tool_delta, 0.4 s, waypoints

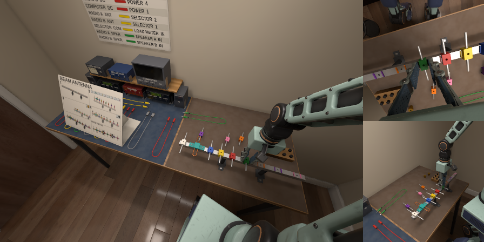R 289 558 237, 0 100 0, -95 0 31, 27. Head 33 52. Camera 676, 0 78 62, 100 0 0

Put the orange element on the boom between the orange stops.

R475500482500500499503 E499500
